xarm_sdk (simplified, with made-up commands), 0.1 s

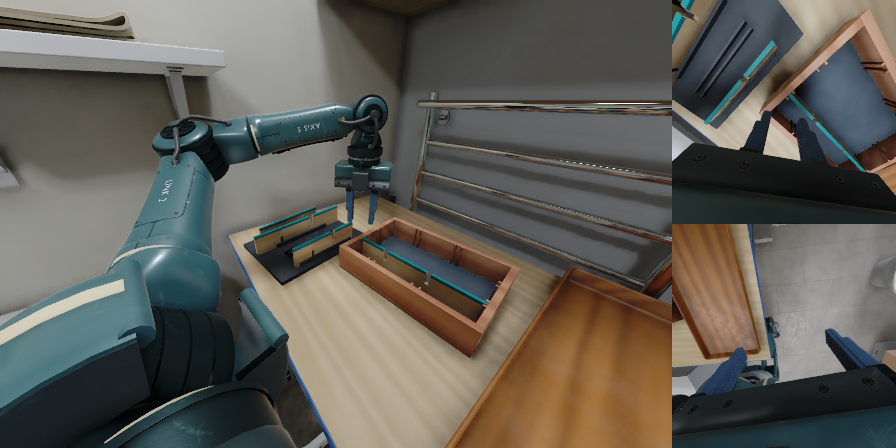R 349 -331 324, 0 0 -100, 0 -100 0, 110. L 434 364 130, 0 0 -100, 55 -84 0, 36. Base. Head 48 29. Camera 90 67 362, 59 65 -48, 74 -67 0
right.set_servo_cartesian([348.9, -331.0, 323.8, -179.9, 0.0, 0.0])
right.set_gripper_position(850)
left.set_servo_cartesian([433.9, 364.5, 130.3, 179.9, 0.2, 33.1])
left.set_gripper_position(277)
base.move(0.0, 0.0, 0.0)
head.move(47.9, 29.0)

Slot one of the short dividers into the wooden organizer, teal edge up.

right.set_servo_cartesian([348.7, -330.8, 323.9, -180.0, 0.0, 0.0])
left.set_servo_cartesian([415.8, 414.4, 129.3, 180.4, 0.5, 12.6])
base.move(-0.1, -0.1, 0.0)
